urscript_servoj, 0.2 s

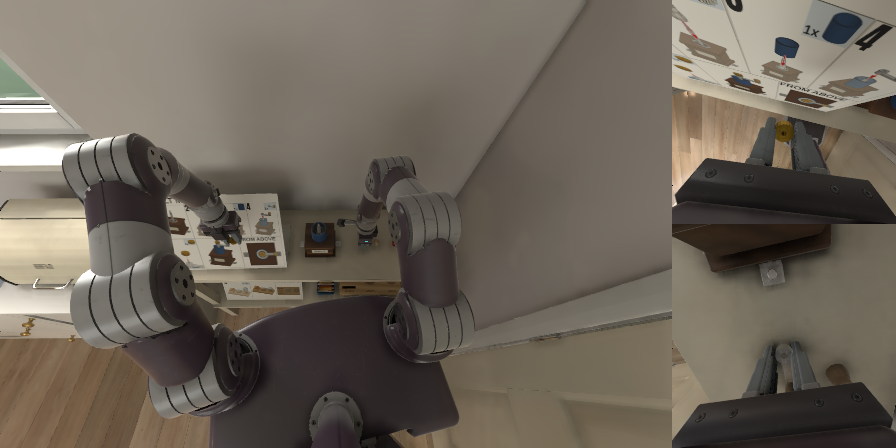R joints 2 54 46 69 0 11 99, 431 -205 816, 0 0 -100, 98 -19 0, 23. L joints 7 27 32 95 0 26 167, 435 233 1005, -1 0 -100, -11 -99 0, 25. Torso joints 841. Camera 11 -13 1701, 51 -10 -85, -20 -98 0
servoj([0.0431, 0.9384, 0.7953, 1.2017, -0.0054, 0.2005, 1.7237]) # right
rq_move(194) # right
servoj([0.1178, 0.4749, 0.5537, 1.6591, 0.0048, 0.4593, 2.9134]) # left
rq_move(186) # left
set_torso([0.841])

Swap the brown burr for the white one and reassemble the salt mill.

servoj([0.0424, 0.9010, 0.8003, 1.2292, -0.0038, 0.2048, 1.7224]) # right
rq_move(255) # right
servoj([0.1182, 0.4738, 0.5541, 1.6603, 0.0051, 0.4585, 2.9128]) # left
rq_move(254) # left
